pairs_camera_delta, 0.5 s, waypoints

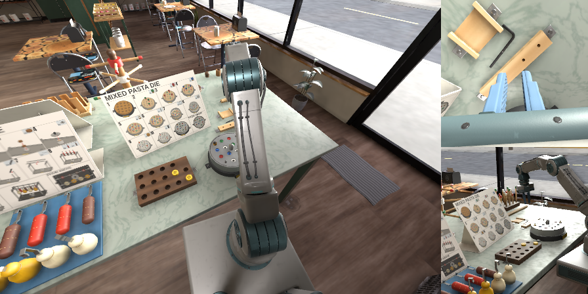R 81 -251 829, 12 66 74, 97 10 -24, 19. Camera 627, 0 -64 -77

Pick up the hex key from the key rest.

position x=+24 y=-25 z=+16 rotation rx=+1.2 ry=-13.6 rz=-5.5
